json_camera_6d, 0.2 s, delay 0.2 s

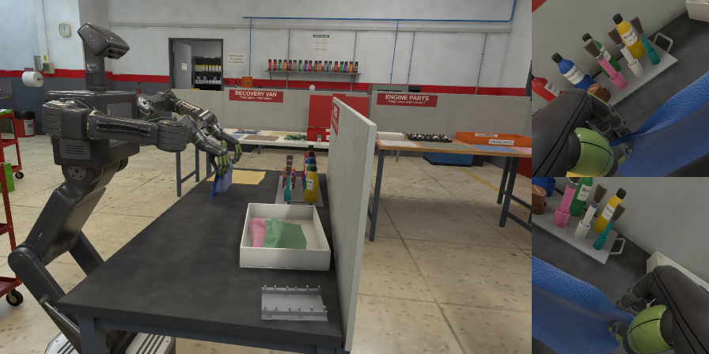R -179 -22 1417, 9 94 32, 99 -5 -16, 0, tips 15 41 123, 19 57 126, 4 56 125, -12 50 122, -27 52 110. L -155 -73 1614, 8 99 14, -99 5 16, 2, tips 16 -42 123, 22 -59 125, 4 -60 125, -13 -55 122, -28 -56 109. Base. Camera 481, 4 -97 -25
{"right": {"position": [-0.179, -0.022, 1.417], "rotation": [0.134, -0.327, 0.936, 0.986, -0.046, -0.158], "gripper": 0.000, "thumb": [0.015, 0.041, 0.123], "index": [0.019, 0.057, 0.126], "middle": [0.004, 0.056, 0.125], "ring": [-0.012, 0.050, 0.122], "little": [-0.027, 0.052, 0.110]}, "left": {"position": [-0.155, -0.073, 1.614], "rotation": [-0.147, 0.153, -0.977, -0.986, 0.053, 0.157], "gripper": 0.002, "thumb": [0.016, -0.042, 0.123], "index": [0.022, -0.059, 0.125], "middle": [0.004, -0.060, 0.125], "ring": [-0.013, -0.055, 0.122], "little": [-0.028, -0.056, 0.109]}, "base": [0.000, 0.000, 0.000]}

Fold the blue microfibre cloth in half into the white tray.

{"right": {"position": [-0.177, -0.019, 1.381], "rotation": [0.121, -0.331, 0.936, 0.985, -0.074, -0.154], "gripper": 0.000, "thumb": [0.019, 0.067, 0.110], "index": [0.020, 0.038, 0.118], "middle": [0.004, 0.048, 0.122], "ring": [-0.012, 0.050, 0.122], "little": [-0.027, 0.052, 0.110]}, "left": {"position": [-0.155, -0.071, 1.578], "rotation": [-0.141, 0.160, -0.977, -0.984, 0.083, 0.155], "gripper": 0.000, "thumb": [0.019, -0.067, 0.110], "index": [0.020, -0.042, 0.119], "middle": [0.004, -0.052, 0.121], "ring": [-0.013, -0.054, 0.122], "little": [-0.027, -0.055, 0.109]}, "base": [0.000, 0.000, 0.000]}
